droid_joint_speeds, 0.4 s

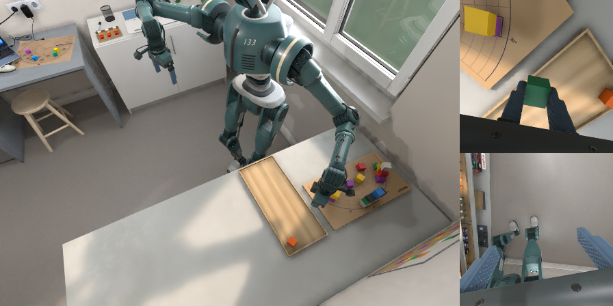R joints 103 62 -87 127 -76 98 -114, 348 -229 355, 0 0 -100, 0 -100 0, 110. L joints -25 49 35 96 54 -95 88, 264 576 106, 0 0 -100, 97 26 0, 29. Torso joints 484. Base. Camera 763 606 1050, -37 -40 -83, -70 71 -3

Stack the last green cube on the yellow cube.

[0.00, 0.00, 0.00, 0.00, 0.00, 0.00, 0.00, 0.00, -0.51, -0.27, 0.63, 0.10, 0.04, -0.01, -0.43, 0.81, 0.000, 0.000, 0.000, 0.000]
